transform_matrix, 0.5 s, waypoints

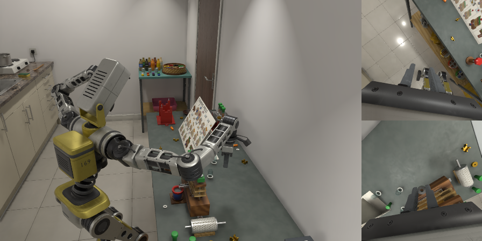R 393 -505 216, 0 0 -100, -88 -48 0, 20. L 295 270 333, 30 0 -95, 0 -100 0, 35. Base. Camera -509 -993 911, 69 58 -43, 65 -76 2
right matrix: 0.480 -0.877 -0.001 0.393 -0.877 -0.480 -0.004 -0.505 0.003 0.003 -1.000 0.216; gripper: 0.020
left matrix: 0.953 0.002 0.302 0.295 0.003 -1.000 -0.001 0.270 0.302 0.002 -0.953 0.333; gripper: 0.035
base: 0.000 0.000 0.000

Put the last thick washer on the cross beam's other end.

right matrix: 0.693 -0.721 -0.002 0.381 -0.721 -0.693 0.001 -0.369 -0.002 0.001 -1.000 0.247; gripper: 0.016
left matrix: 0.953 0.002 0.302 0.295 0.003 -1.000 -0.002 0.270 0.302 0.003 -0.953 0.332
